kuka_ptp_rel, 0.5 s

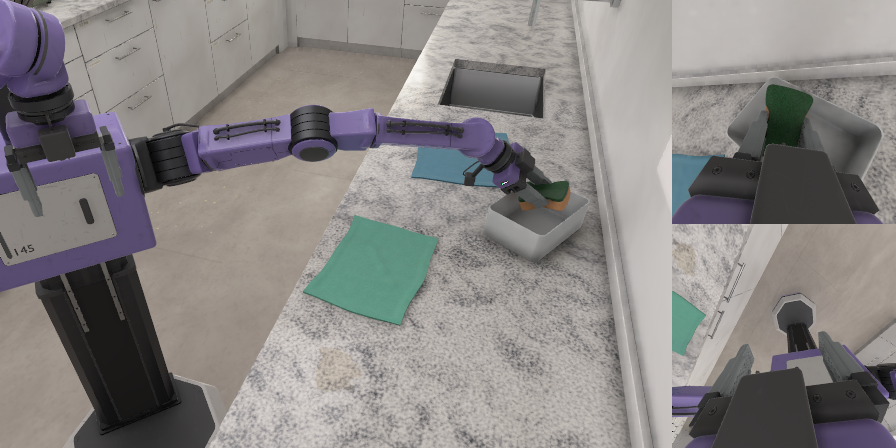R joints 141 2 90 70 87 137 -156, 352 71 336, 0 0 -100, 0 -100 0, 94. L joints 120 52 -58 33 64 -35 -46, 407 949 100, 40 68 -61, 65 -68 -34, 45. Torso joints 768. Camera 1043 113 744, -70 36 -61, 46 89 0

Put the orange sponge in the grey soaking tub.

L: PTP_REL {A1 -3.95, A2 1.59, A3 5.75, A4 0.62, A5 0.23, A6 4.29, A7 -4.49}
L: GRIP(42.1)
